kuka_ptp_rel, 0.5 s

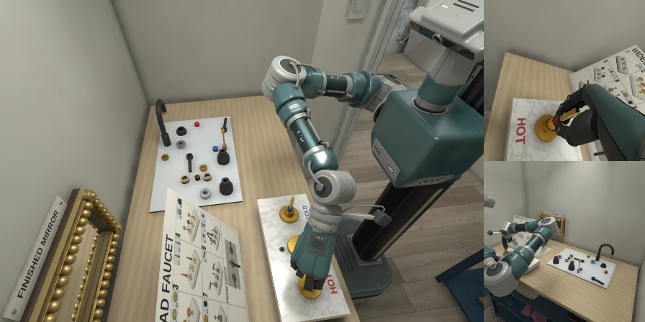R joints 106 -2 -100 101 71 -48 58, 395 288 115, 0 7 -100, 51 86 6, 6, tips 15 35 124, 24 58 126, 6 52 124, -10 42 58, -22 41 53. Torso joints 578. Base. Camera 566 456 717, -7 -67 -74, -99 12 -2

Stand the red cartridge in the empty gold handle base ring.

PTP_REL {A1 -1.81, A2 -0.02, A3 0.71, A4 -0.05, A5 -1.50, A6 -1.13, A7 -0.16}
GRIP(0.0)
